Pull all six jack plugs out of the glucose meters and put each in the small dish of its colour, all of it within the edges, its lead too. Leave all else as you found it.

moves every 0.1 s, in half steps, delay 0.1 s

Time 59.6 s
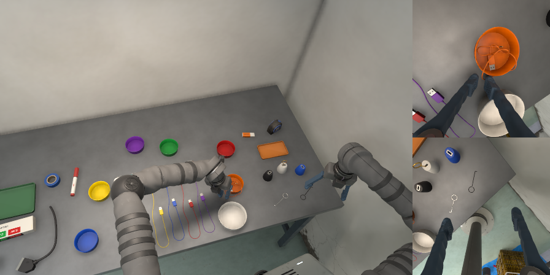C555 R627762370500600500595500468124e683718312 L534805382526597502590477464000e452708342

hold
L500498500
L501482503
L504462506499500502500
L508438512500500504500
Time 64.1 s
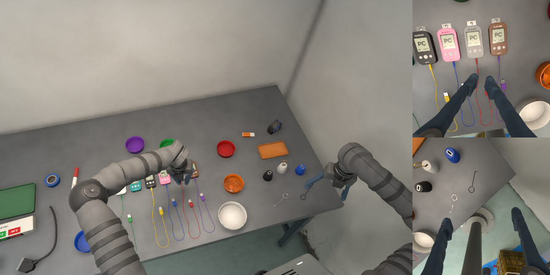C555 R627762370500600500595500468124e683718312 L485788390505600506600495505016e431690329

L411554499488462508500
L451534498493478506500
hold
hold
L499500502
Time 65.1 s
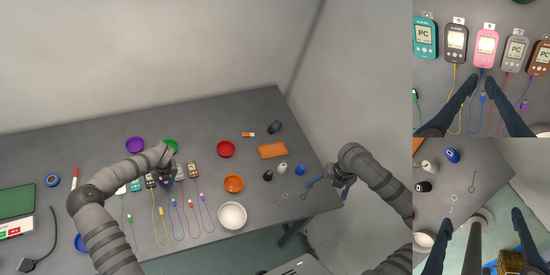C555 R627762370500600500595500468124e683718312 L470799390500600499596500527016e428697329

L498550499
L501536498
L500524500502500501484
L500514500
hold
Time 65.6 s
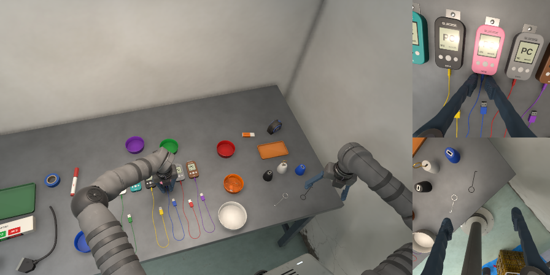C555 R627762370500600500595500468124e683718312 L470807389500600500596500527013e428701330

hold
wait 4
L501502494
L503500488e499492497
L505500478e493488495
L510496467498500499500
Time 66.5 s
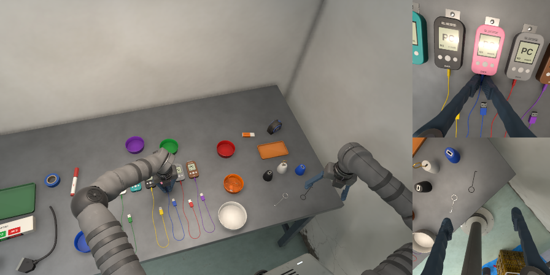C555 R627762370500600500595500468124e683718312 L470807389500600501596500527004e428701329

L512484457498496499500
L512466457501486498500
L514426456503462497500
L515388459505436493500
L516362463506418492500
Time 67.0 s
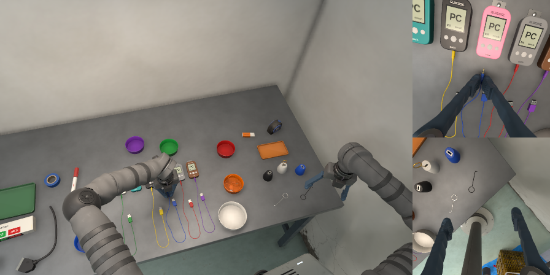C555 R627762370500600500595500468124e683718312 L473802381500600501594499535004e424696326

L514354467505406489500
L513356475503400488500e469436445
L510360482504396486500
L507366488503394484500
L504372491501394483500
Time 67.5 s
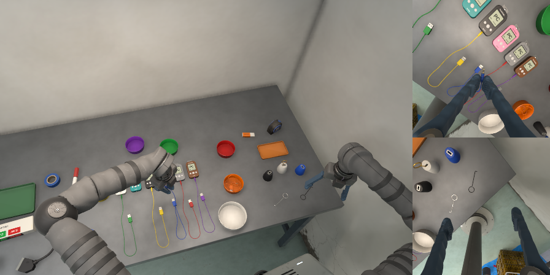C555 R627762370500600500595500468124e683718312 L476769375505599509544489589004e414681311

L503376493500396480500
L504376495500396480500
L504376495501396478500e491462461
L504380495499398478500e494460463
L504394495499408478500
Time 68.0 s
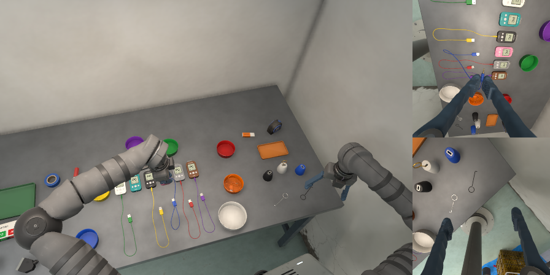C555 R627762370500600500595500468124e683718312 L476743373510598517468487594004e411673302

L503414497497426481500
L502446496498454488500
L501474498499478493500
hold
hold
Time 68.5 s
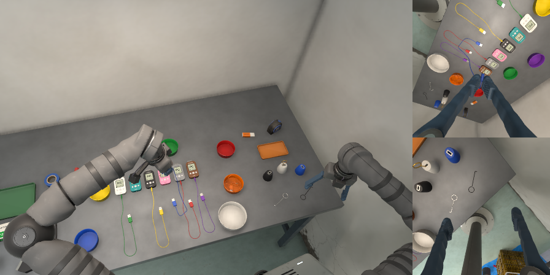C555 R627762370500600500595500468124e683718312 L477729372513597521431494573004e411670299

hold
hold
hold
hold
hold
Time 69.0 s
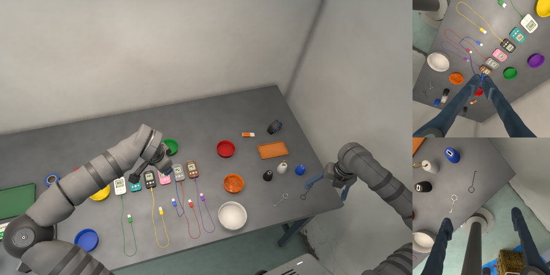C555 R627762370500600500595500468124e683718312 L477729372513597520431494572004e411670299

hold
hold
hold
hold
hold
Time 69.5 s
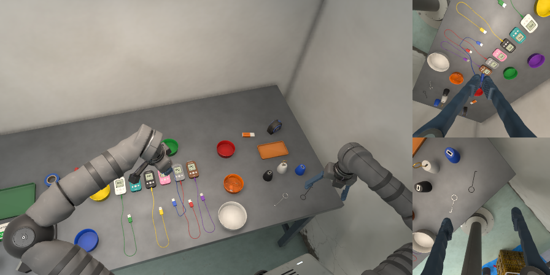C555 R627762370500600500595500468124e683718312 L477729372513597520431494573004e411670299

hold
hold
hold
L501480503497494486500
L502460505496486468500
L501444509493478451500
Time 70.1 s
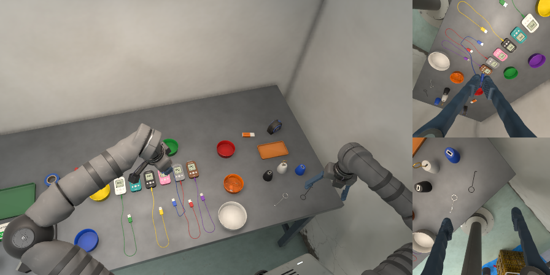C555 R627762370500600500595500468124e683718312 L477726373519596520429499570004e409672298

L501440509492476442500
L502440512490478441500
L501440509489480445500
L501440509489484454500
L500440504491488466500
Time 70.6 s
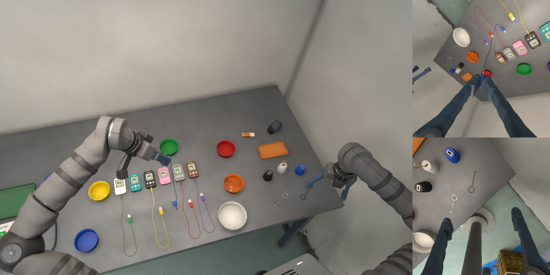C555 R627762370500600500595500468124e683718312 L477714375549585519425530558004e404679293

L501442503
L502444501498496490500
L498438499501500498500e511472500
L493432497502500501500e511468496
L484430491506502502500e508468491
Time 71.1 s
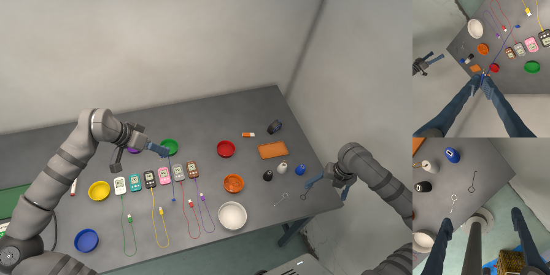C555 R627762370500600500595500468124e683718312 L477702375558579519427541554004e403679292

L475438487508502506500
L465448481512502507500
L454458476514504508500
L441466470517504512500
L432474465520506513500
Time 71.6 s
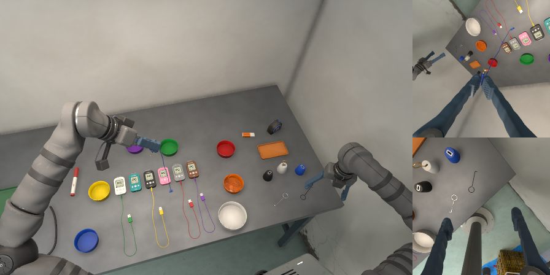C555 R627762370500600500595500468124e683718312 L469689371555580525426532559004e402675286

L422482458523506517500
L413488454525506517500
L402492449528508521500
L392494443531508524500
L382496436532510527500
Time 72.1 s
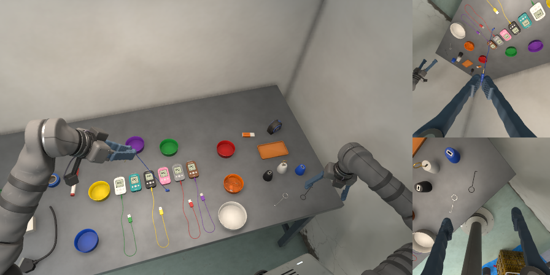C555 R627762370500600500595500468124e683718312 L450686361546580539427509567004e396682271

L374496433533510529500
L370498432535510530500
L370498432536510533500
L374498433534508532500
L380498435530508530500
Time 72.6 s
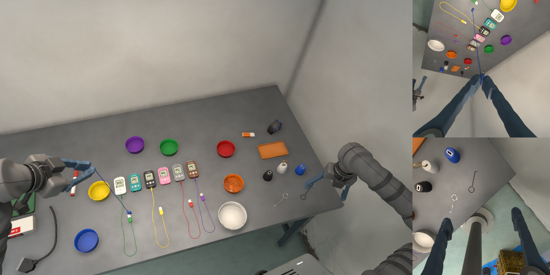C555 R627762370500600500595500468124e683718312 L426685348534576555432479571004e391694257

L390498442527506529500
L399498446523506527500
L411500453520504524500
L421500460518504523500
L432504465516502520500
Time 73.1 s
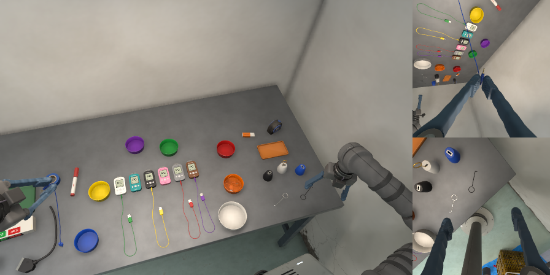C555 R627762370500600500595500468124e683718312 L404685336523570568442453567004e391709246

L442508469514502517500
L454514476510502513500
L463520480509502510500
L475526487506502507500
L482528490505500504500
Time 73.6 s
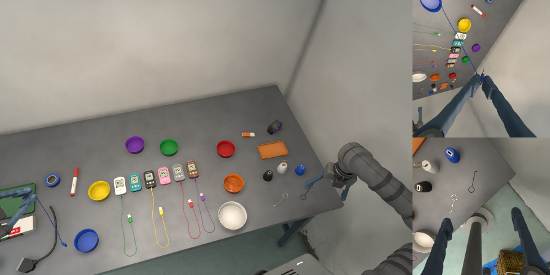C555 R627762370500600500595500468124e683718312 L392688330516565574450441563004e392718239

L491520496
hold
L500504500
hold
hold
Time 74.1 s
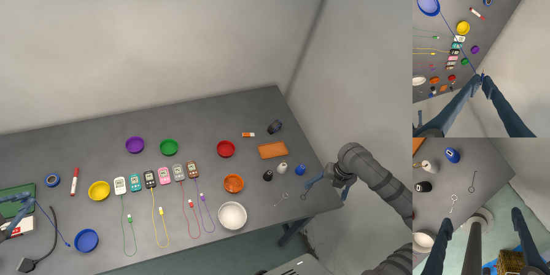C555 R627762370500600500595500468124e683718312 L391691329516564575450440562004e393720238

hold
hold
hold
hold
hold
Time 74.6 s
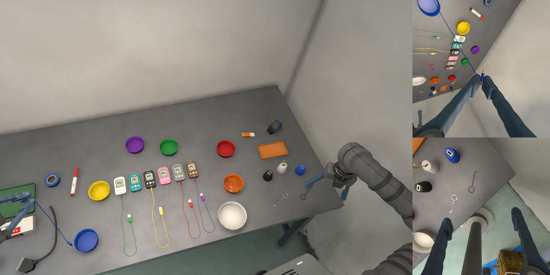C555 R627762370500600500595500468124e683718312 L391691329516564575450440562004e393720238

hold
hold
hold
hold
hold
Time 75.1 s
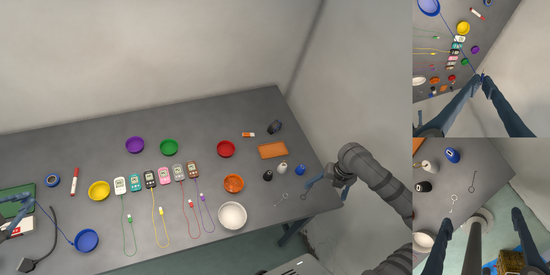C555 R627762370500600500595500468124e683718312 L391691329516564575450440562004e393720238

hold
hold
hold
hold
hold
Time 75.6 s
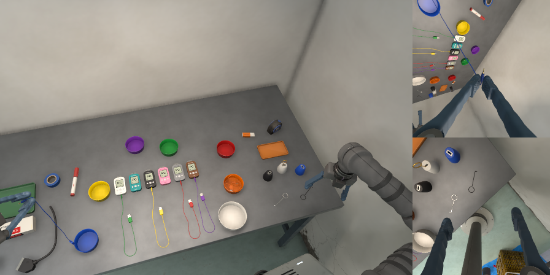C555 R627762370500600500595500468124e683718312 L391691329516564575450440562004e393720238

hold
hold
hold
hold
hold
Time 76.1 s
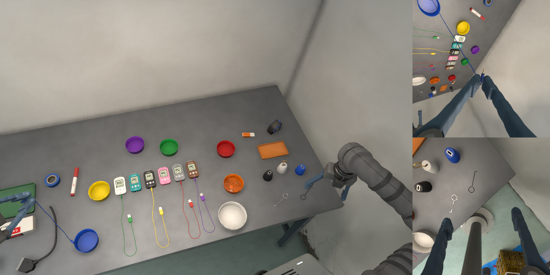C555 R627762370500600500595500468124e683718312 L391691329516564575450440562004e393720238

hold
hold
hold
hold
hold
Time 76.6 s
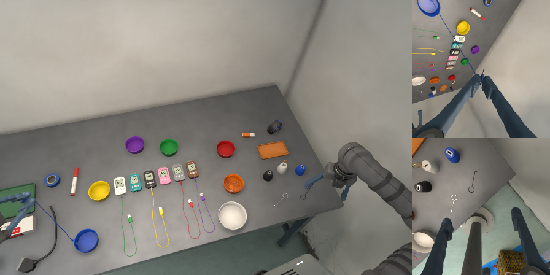C555 R627762370500600500595500468124e683718312 L391691329516564575450440562004e393720238

hold
hold
hold
hold
hold
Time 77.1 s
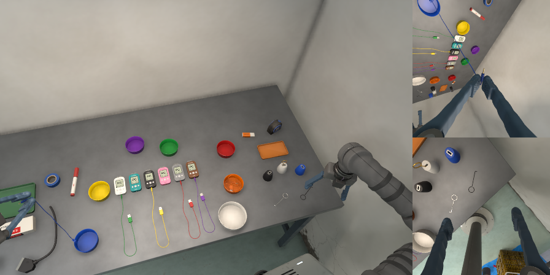C555 R627762370500600500595500468124e683718312 L391691329516564575450440562004e393720238

hold
hold
hold
hold
hold
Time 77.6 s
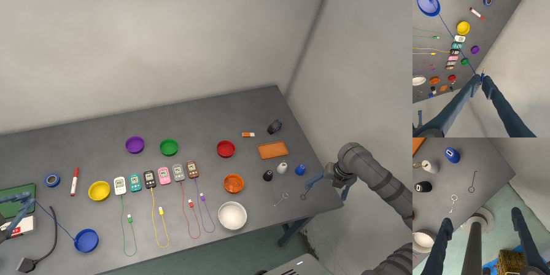C555 R627762370500600500595500468124e683718312 L391691329516564575450440562004e393720238

hold
hold
hold
hold
hold
hold
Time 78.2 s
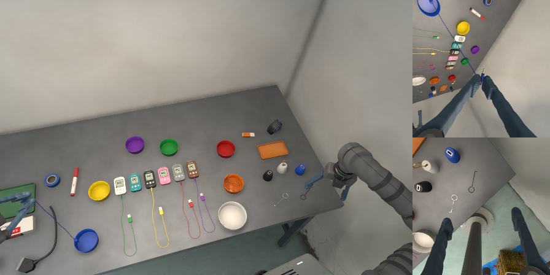C555 R627762370500600500595500468124e683718312 L391691329516564575450440562004e393720238

L508500512
L515502522
L512512518
L506524507
L499538497
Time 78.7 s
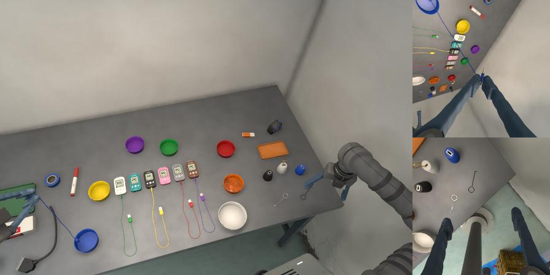C555 R627762370500600500595500468124e683718312 L393693332516564575450440562004e393720238

L499550497
L503560503495502502500
L511564511490500502500e506524492
L533548536488500503500
L559528565486500503500
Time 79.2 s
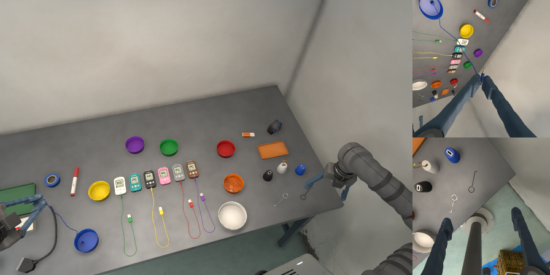C555 R627762370500600500595500468124e683718312 L394704334515567572450442564004e394726235

L590516595486500503500
L609520612486500503500
L612532613488500503500
L606542602488502502500
L580544573488502502500
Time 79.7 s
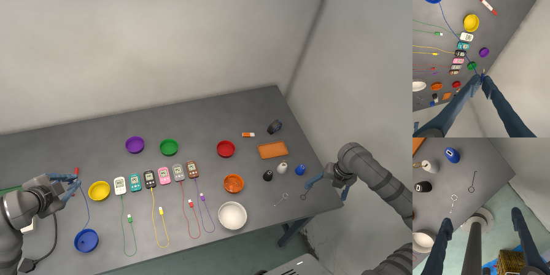C555 R627762370500600500595500468124e682718312 L415710355513576564452448571004e390710247

L551540544488500502500
L524526519
hold
hold
hold
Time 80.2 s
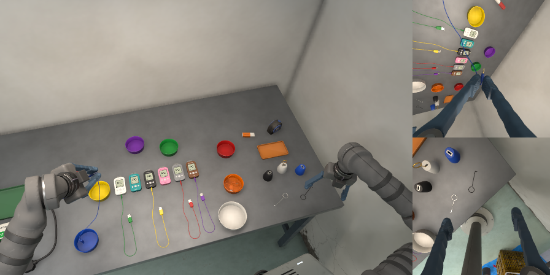C555 R627762370500600500595500468124e682718312 L422715361512579560452451573004e390704252

hold
hold
hold
hold
hold
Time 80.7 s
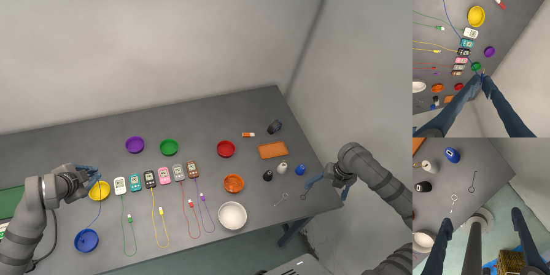C555 R627762370500600500595500468124e683718312 L422715361512579560452451573004e390704252

hold
hold
hold
hold
hold
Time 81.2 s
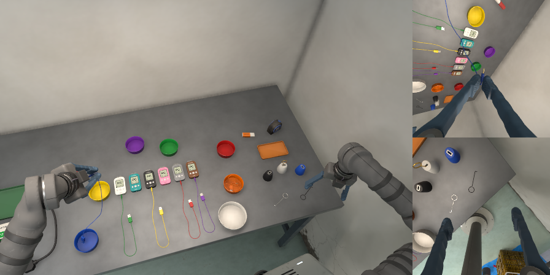C555 R627762370500600500595500468124e683718312 L422715361512579560452451573004e390704252

hold
hold
hold
hold
hold
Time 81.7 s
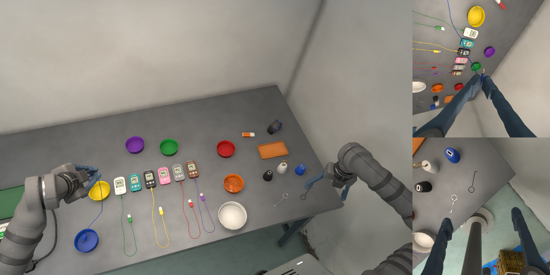C555 R627762370500600500595500468124e683718312 L422715361512579560452451573004e390704252

hold
hold
L523502456491502496500
L545504410481504494500
L551504372473506491500
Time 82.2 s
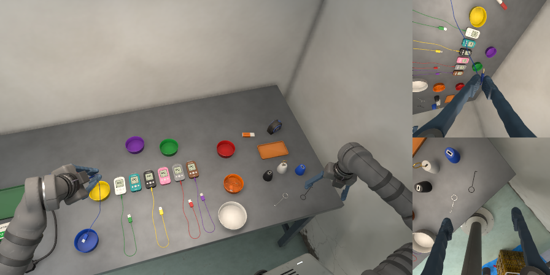C555 R627762370500600500595500468124e683718312 L424715358514580559452454575004e390705252

L536504359470506489500
L509504356466508488500e503544468
L486504355470508489500
L456502364487512499500
L431502377508518512500
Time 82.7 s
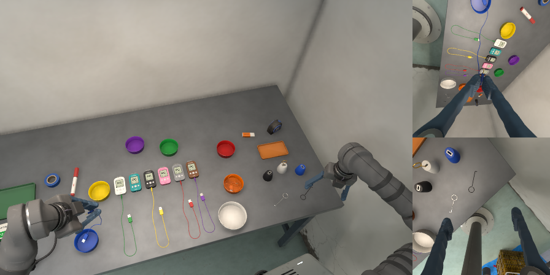C555 R627762370500600500595500468124e683718312 L427716328522588542453472584004e391714244

L404500398525522522500
L385502418532522527500
L372508434533522529500e541566415
L366516447530522530500e540556426
L360522471522522529500e528532449
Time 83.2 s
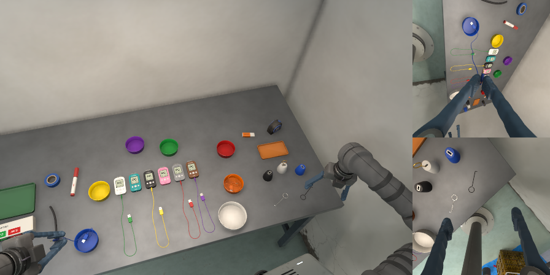C555 R627762370500600500595500468124e683718311 L406717309516582555473450582004e397730227

L358526496513524525500e512502472
L360526527508524523500e493478501
L369528553506524522500e481466524
L385530581505524524500e474462545
L404532602506526527500e471462557
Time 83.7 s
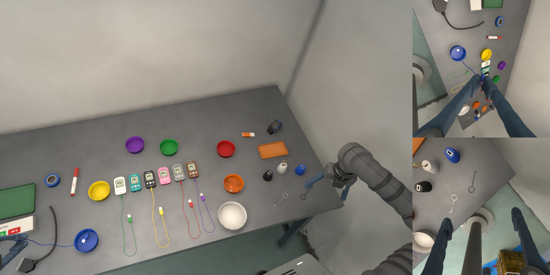C555 R627762370500600500595500468124e683718312 L378722312515579560497440580004e399731222

L433536621506534537500e474466561
L459540631508542551500e478470556
L490544635508548562500e484474548
L516546635507552564500e486476542
L543548629507554566500
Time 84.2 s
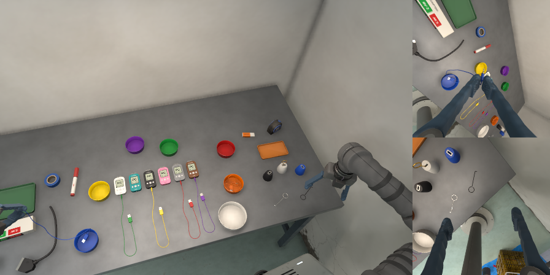C555 R627762370500600500595500468124e682718312 L367731340505580559544445571004e393722236

L565550622505554565500
L589552603503554564500
L600552586500552561500
L579538555500538541500
hold
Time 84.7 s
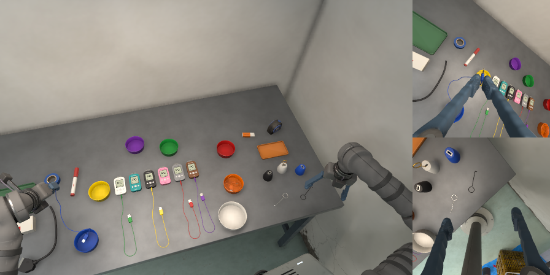C555 R627762370500600500595500468124e682718312 L384741361492579560585474546004e391716243

L514506508501508507500
hold
hold
hold
hold
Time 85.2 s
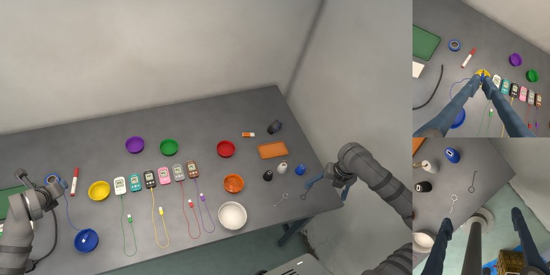C555 R627762370500600500595500468124e683718312 L386742362491579561587476543004e391716243

hold
hold
L544520510491520505500
L590540514482540512500
L626558506476556516500
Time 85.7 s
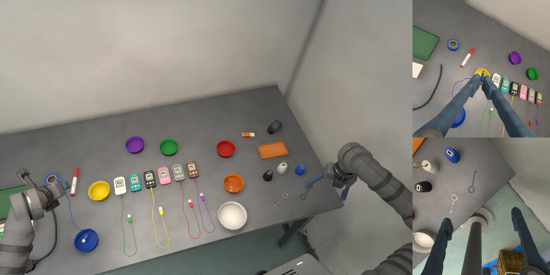C555 R627762370500600500595500468124e683718312 L389743363493580560589478539004e391715243

L634562486476560516500
L628564459477562514500
L619564436478564510500
L603566411475566509500e502520486
L585566393471568507500
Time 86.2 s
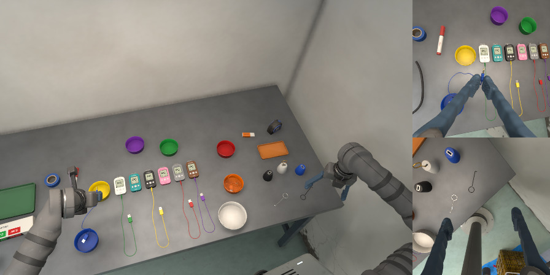C555 R627762370500600500595500468124e682718312 L416757357506589545600493499004e390711248

L563566379467568506500
L539566369466570503500
L509568367468570499500
L482568370471570496500e514532443
L456568383484568497500e519536430
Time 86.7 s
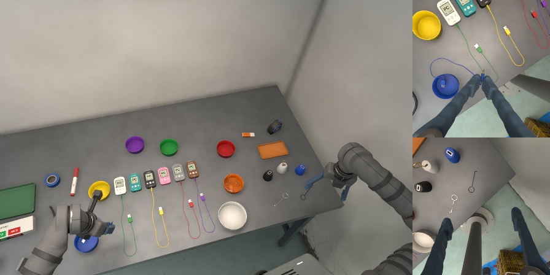C555 R627762370500600500595500468124e683718312 L426771331519597518587491451004e392717240

L437568399497566501500e526538418
L420570418509566504500e528528420
L409570439512564507500e522516438
L402564469514564508500e510500472
L404556496514566508500e496488505
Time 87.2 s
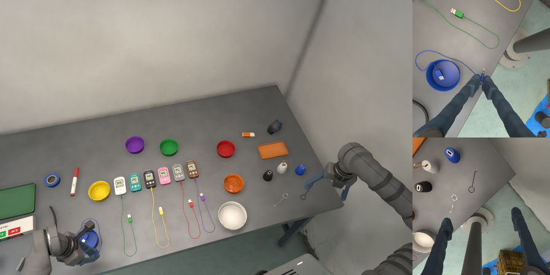C555 R627762370500600500595500468124e683718312 L409787312524597508550494414004e397724224

L422548525513576514500e483474539
L444542545511588524500e475466563
L470536561509596530500e474462582
L488536569506598531500
L502538572503600529500
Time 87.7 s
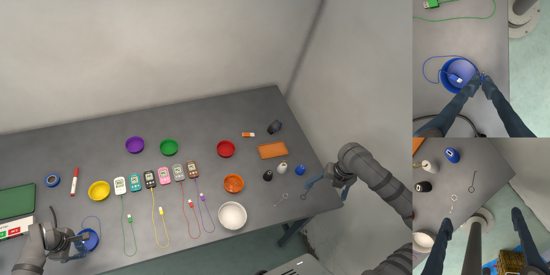C555 R627762370500600500595500468124e683718312 L398796319514599503496504400004e394718233

L512542568500594526500
L512532549498568519500
L509518525
hold
hold
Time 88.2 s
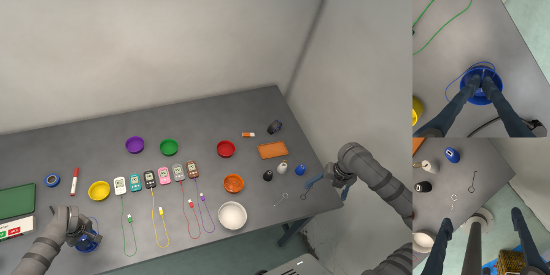C555 R627762370500600500595500468124e682718312 L399802330500600499447499415004e390711252

hold
L500500500502500501510
hold
hold
hold
hold
